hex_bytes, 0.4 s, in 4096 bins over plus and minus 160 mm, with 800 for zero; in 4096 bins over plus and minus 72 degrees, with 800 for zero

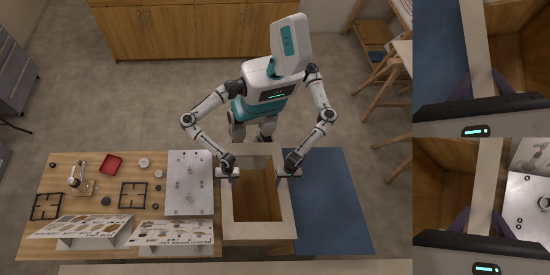R 96 1362 396, 1 97 -25, -100 1 -1, 64. L 432 1362 400, 1 97 -24, -100 0 -1, 64. Base. Camera 2258, -1 88 47, 100 2 0

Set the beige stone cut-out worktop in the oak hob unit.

7F18038508058047FF9467EE7F684D8037FF805946800800800
